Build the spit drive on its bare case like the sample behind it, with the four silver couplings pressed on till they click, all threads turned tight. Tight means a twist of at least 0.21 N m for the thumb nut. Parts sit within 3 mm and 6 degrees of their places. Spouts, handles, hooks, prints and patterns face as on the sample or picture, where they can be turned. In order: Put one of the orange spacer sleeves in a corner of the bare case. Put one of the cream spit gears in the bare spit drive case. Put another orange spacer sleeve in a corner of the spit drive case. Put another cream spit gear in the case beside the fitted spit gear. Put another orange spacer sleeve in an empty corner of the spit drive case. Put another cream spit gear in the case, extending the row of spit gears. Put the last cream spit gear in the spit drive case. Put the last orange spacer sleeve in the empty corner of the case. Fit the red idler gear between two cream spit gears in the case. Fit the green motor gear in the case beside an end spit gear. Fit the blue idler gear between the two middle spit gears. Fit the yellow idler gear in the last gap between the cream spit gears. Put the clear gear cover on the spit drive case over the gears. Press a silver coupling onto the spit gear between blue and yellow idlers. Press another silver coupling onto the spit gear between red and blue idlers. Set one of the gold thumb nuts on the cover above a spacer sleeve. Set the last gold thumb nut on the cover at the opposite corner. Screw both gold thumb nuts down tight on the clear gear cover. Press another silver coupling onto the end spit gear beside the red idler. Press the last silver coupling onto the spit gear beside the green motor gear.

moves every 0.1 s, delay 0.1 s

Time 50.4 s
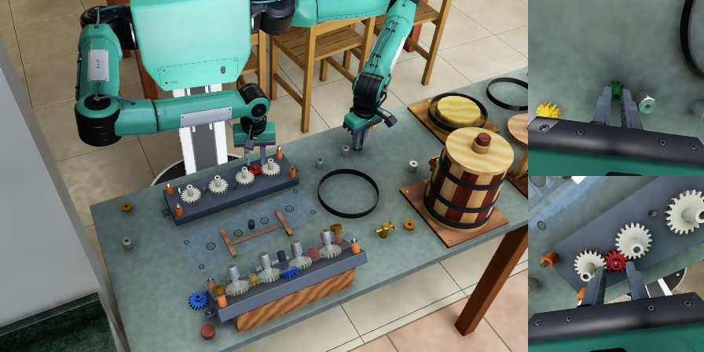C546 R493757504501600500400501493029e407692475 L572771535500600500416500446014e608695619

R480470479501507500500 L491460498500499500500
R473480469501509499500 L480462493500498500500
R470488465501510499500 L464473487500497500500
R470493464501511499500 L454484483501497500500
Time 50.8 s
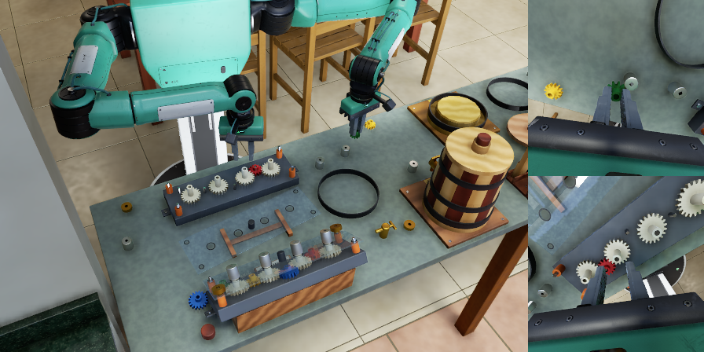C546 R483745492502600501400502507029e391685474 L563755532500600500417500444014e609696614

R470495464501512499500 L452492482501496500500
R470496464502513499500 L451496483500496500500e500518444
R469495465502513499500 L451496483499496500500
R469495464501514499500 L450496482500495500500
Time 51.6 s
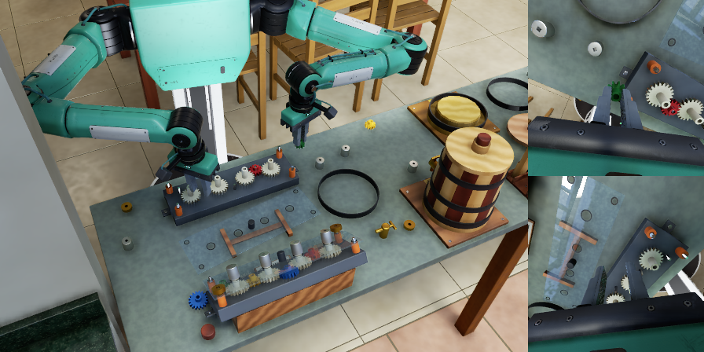C546 R459742461506600504411503545029e366686476 L523752517500600501425500433014e603710567

R480493458502515499500 L450496482499494500500
R485493457501515499500 L450497482500494501500e468494447
R489493456501515499500 L451497482500495501500e466490451
R496492456501515499500 L452496482499495500500e462494454
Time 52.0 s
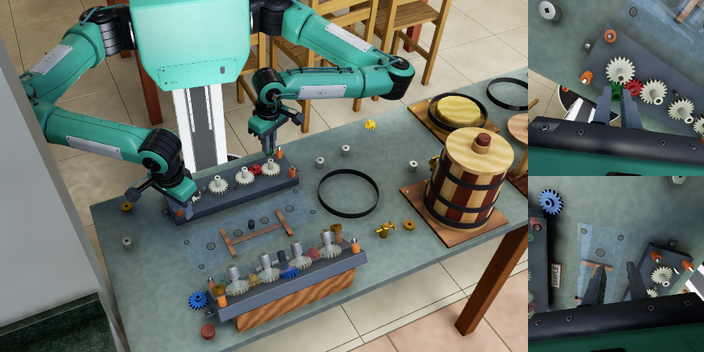C546 R450739439509599506426503567029e362685477 L498750507499600501432500427014e585711536

R504491456501514499500 L452496482499494500500e461487457
R512493456501514499500 L452496482499494501500e462484462
R516497458500514499500 L452497482499495501500e459492466
R517507462500514499500 L452497482500495501500
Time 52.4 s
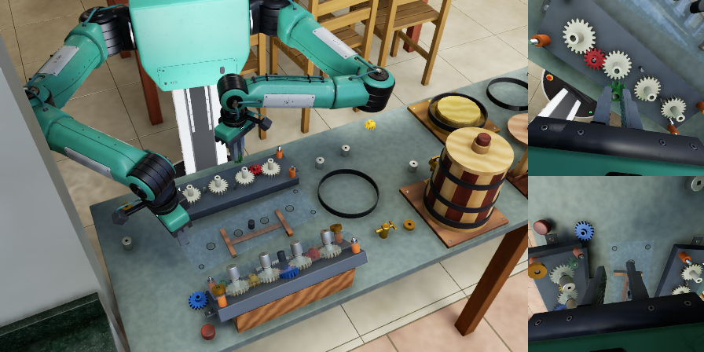C546 R453737421512599507440502580029e371685475 L479749500499600500438500422014e571707522

R515522468501514499500 L451496482500495500500
R512536477501513499500 L451497482499495500500
R508542485500512499500 L451499482499496501500
R506544492500511499500 L455506484499496501500
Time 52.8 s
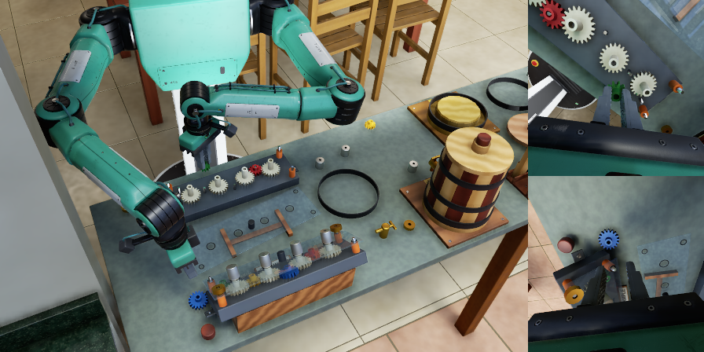C546 R458748408514599506458500591029e387690473 L456748492499600501444500417014e550706509

R504542497500510499500 L461515486499496500500
R503535499500510499500 L472521489499496500500e473508493
R501525500500510500500 L486521494499497501500
R501513501500507500500 L496515499499498501500
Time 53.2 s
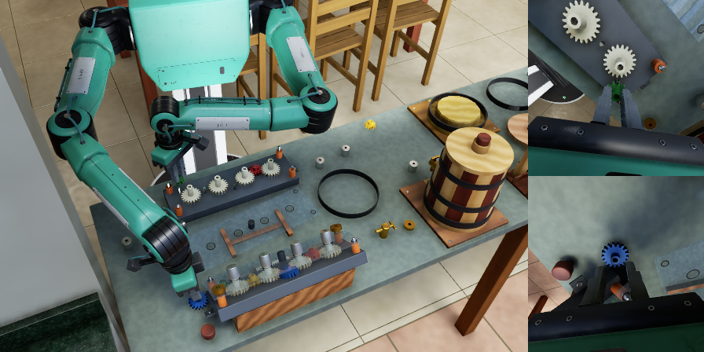C546 R459767405516599504475500597029e391702474 L440757486499600500450500413014e532709503

R502504502
L501501502
hold
hold
R500499502
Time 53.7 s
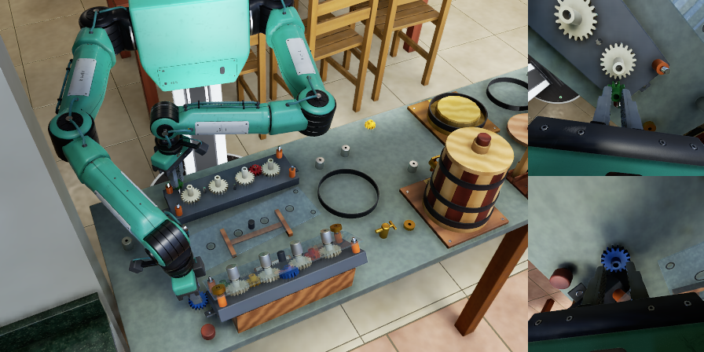C546 R460768405517599504477500597029e391702474 L440759486499600500451499413014e532710504

hold
L502499501
L503499501
hold
hold
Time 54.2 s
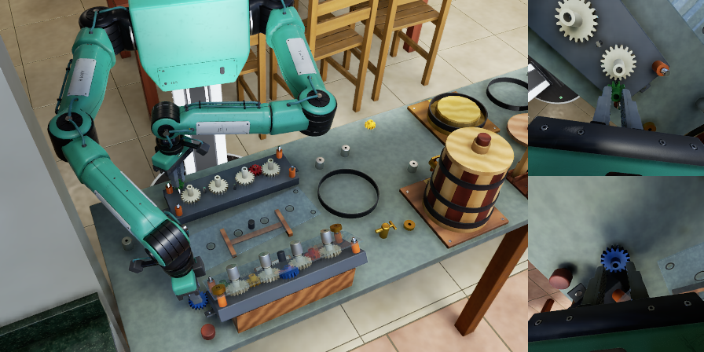C546 R460768406517599504477500597029e390702474 L441759486499600500451499413014e533710504

hold
R500502501 L499501502
R501505501 L499503502501500501500
R501507502 L499504501
R501507502 L500504501
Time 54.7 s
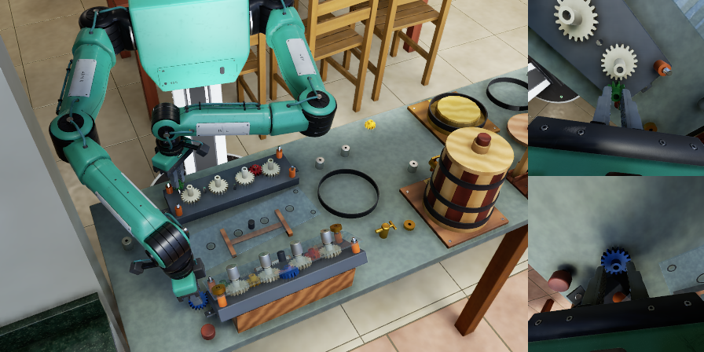C546 R460770405517599504477500597029e391704474 L441760486498600501451500413014e533711504

R501506501 L500505502
R500504501 L500507501
R500502502501501500500 L501510501
L501512501
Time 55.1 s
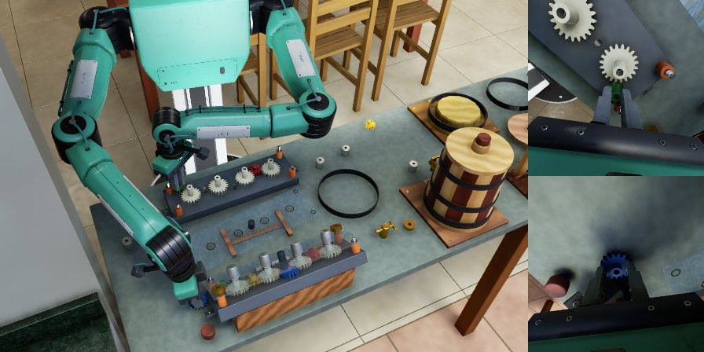C546 R460773405517599504477500597029e392705474 L441763486498600501451500413014e533713504

R500499502500500500500 L501508501
hold
hold
hold
hold
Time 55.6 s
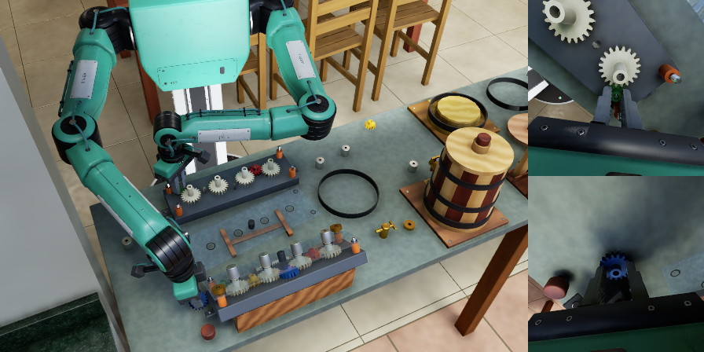C546 R460773406517598505478499598029e392705474 L441766487498600501451500413014e533715505

hold
R502498502
hold
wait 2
R500499501500500500471 L500500501500500500515
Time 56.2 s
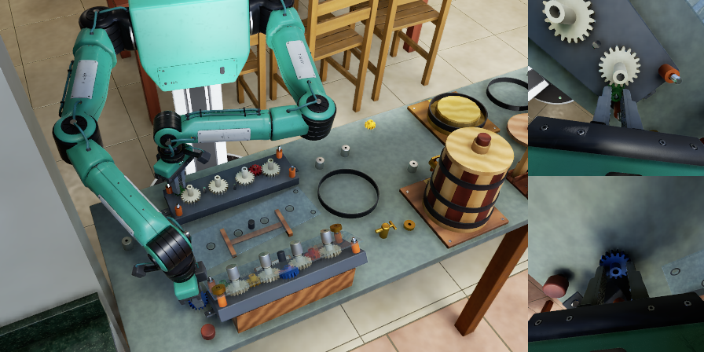C546 R460773406517598505478499598029e392705474 L441766487498600501451500413014e533715505

hold
hold
R500499502
L500492501
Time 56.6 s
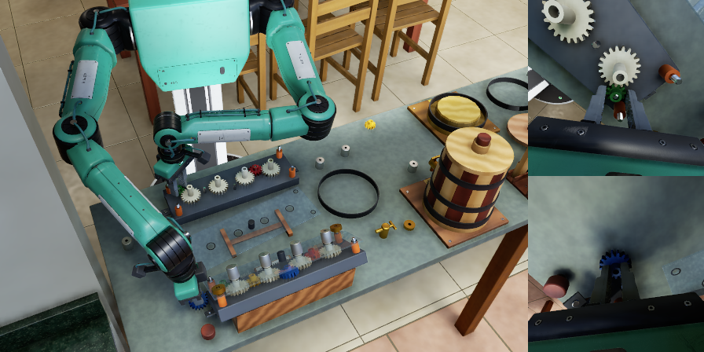C546 R460773406517598505478499598014e392705474 L441766487498600501451500413029e533715505

L500481501
R499494503 L506472504
R498486506 L518467509500502500500
R494479514 L531472514500503500500e530485507
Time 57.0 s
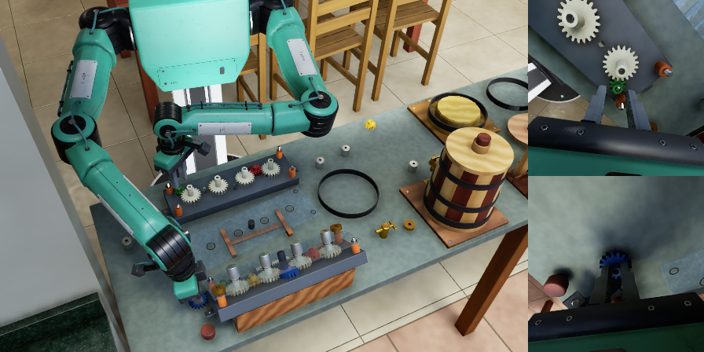C546 R460770406517598505478499598014e390703474 L444755488498600501450500414029e537710505

R489477527 L542485519500503500500e540491513
R483478536 L549497522500504499500
R480481541500501500500 L551502523500505499500
R480482543 L550503523501505500500
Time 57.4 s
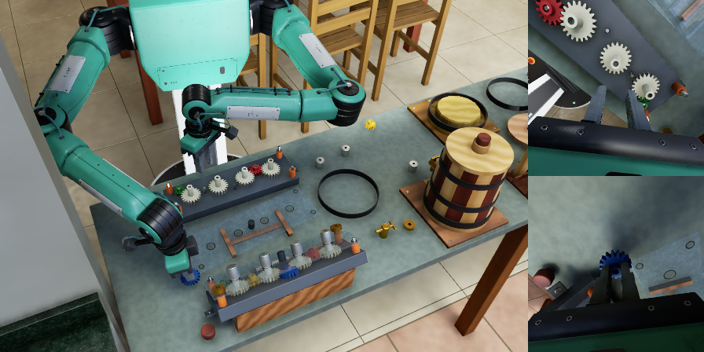C546 R454762418517599504478500598014e376699474 L462752495499600500445499416029e551707510

R480483544 L550503522501505500500
R479484543e463490510 L551504522501505500500
R479484543501501500500e466488511 L550504523501505500500
R481484544 L549503524500505499500e544498542
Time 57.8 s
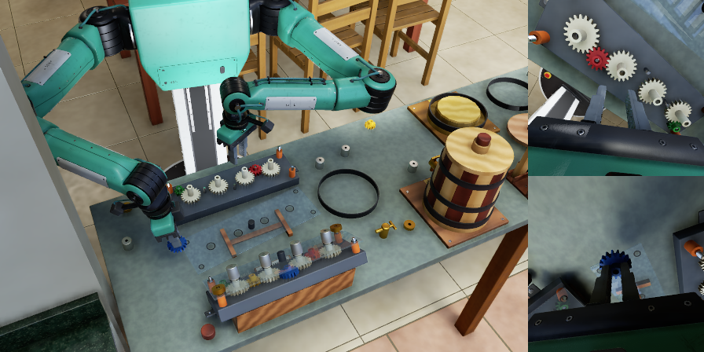C546 R445755437517598503479500598014e357694478 L485753504498600501439499421029e573709524

R482483545 L549503524500505499500
R485480545 L549503524500506500500
R490481545501501500500 L549504525501506500500
R497479545 L548503525501506500500
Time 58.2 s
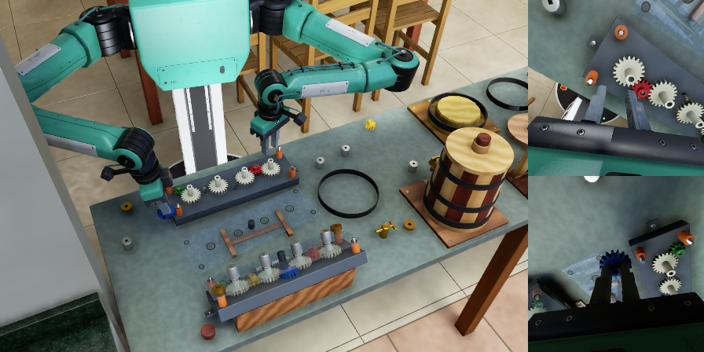C546 R439748457517598503480500598014e343689484 L507755514498600500432499427029e592708545

R505477544 L547503526500506500500
R515477541 L546503527500506499500
R525477535501501501500 L546503528500505499500
R534479528 L546503528500505500500
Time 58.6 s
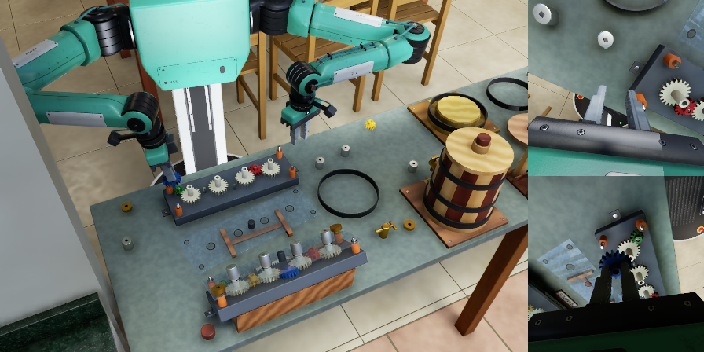C546 R443738475517598503481500598014e341684485 L528756526499600500425499433029e605705573

R540481521500501500500 L546503528500506500500
R543483517e543486487 L545503529500506500500
R544484515e545485489 L544502530500505500500
R542494513 L544502531500505500500
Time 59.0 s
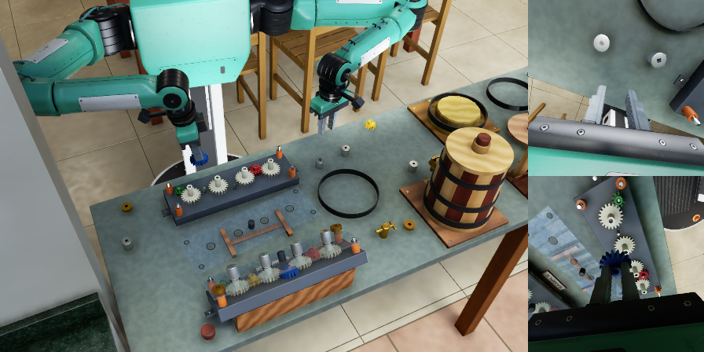C546 R461730484516599504483499598014e358678479 L549758538498600500420499440029e609698606

R539511512500501499500 L544503530500505499500
R531528509 L543503530500505499500e483484556
R520539505 L543503530500505500500
R511544504 L542506528500505500500
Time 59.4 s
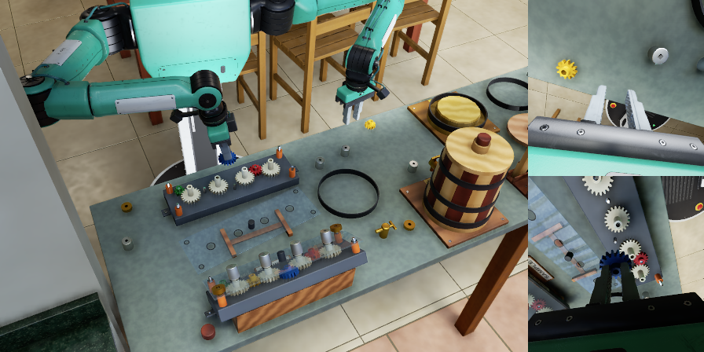C546 R477737488517599504483499599014e375678475 L570760551499600500416499446029e603689635

R505544503500501499500 L539512527500505499500
R502537501 L530516521500504499500
R500526500 L517518513500503499500
R499515500 L507513506500503499500
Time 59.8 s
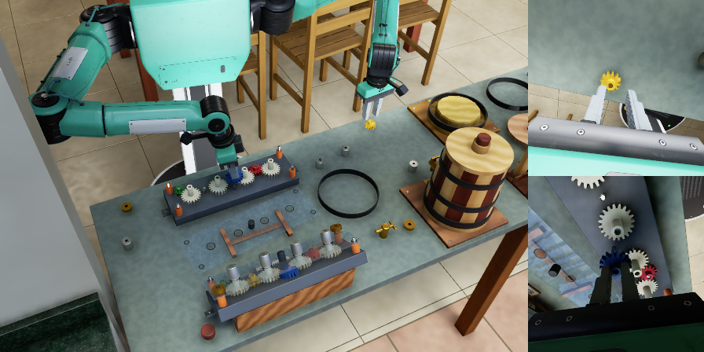C546 R480755489517598504484499599014e380689474 L585766561499600500412499452029e595683650

L502505502
R498500501 L499500501500500500500
hold
hold
